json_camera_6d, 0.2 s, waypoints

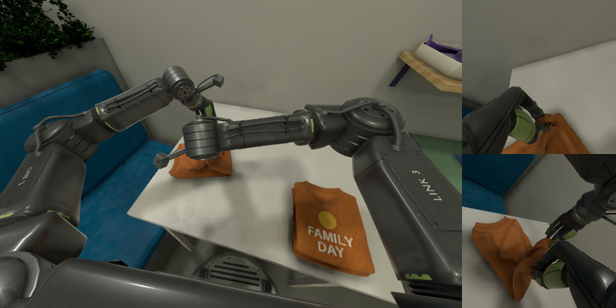R -56 -3 506, 23 50 84, -34 -77 55, 0, tips 16 41 125, 22 54 127, 4 53 126, -13 47 121, -28 49 109. L -64 -112 602, 29 74 61, -3 64 -76, 1, tips 14 -31 124, 21 -47 125, 6 -46 125, -12 -47 122, -28 -49 109. Base. Head 9 49. Camera 492, 0 -66 -75
{"right": {"position": [-0.056, -0.003, 0.506], "rotation": [-0.912, 0.409, 0.010, -0.337, -0.766, 0.548], "gripper": 0.000, "thumb": [0.016, 0.041, 0.125], "index": [0.022, 0.054, 0.127], "middle": [0.004, 0.053, 0.126], "ring": [-0.013, 0.047, 0.121], "little": [-0.028, 0.049, 0.109]}, "left": {"position": [-0.064, -0.112, 0.602], "rotation": [0.957, -0.202, -0.207, -0.029, 0.644, -0.764], "gripper": 0.001, "thumb": [0.014, -0.031, 0.124], "index": [0.021, -0.047, 0.125], "middle": [0.006, -0.046, 0.125], "ring": [-0.012, -0.047, 0.122], "little": [-0.028, -0.049, 0.109]}, "base": [0.000, 0.000, 0.000], "head": [0.149, 0.851]}

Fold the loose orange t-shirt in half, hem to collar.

{"right": {"position": [-0.070, 0.006, 0.514], "rotation": [-0.911, 0.411, 0.014, -0.337, -0.767, 0.546], "gripper": 0.000, "thumb": [0.020, 0.078, 0.105], "index": [0.019, 0.030, 0.115], "middle": [0.005, 0.043, 0.121], "ring": [-0.013, 0.047, 0.121], "little": [-0.028, 0.050, 0.109]}, "left": {"position": [-0.078, -0.103, 0.609], "rotation": [0.943, -0.239, -0.232, -0.027, 0.637, -0.770], "gripper": 0.000, "thumb": [0.019, -0.067, 0.108], "index": [0.019, -0.028, 0.114], "middle": [0.005, -0.037, 0.120], "ring": [-0.012, -0.047, 0.122], "little": [-0.028, -0.050, 0.109]}, "base": [0.000, 0.000, 0.000], "head": [0.150, 0.851]}
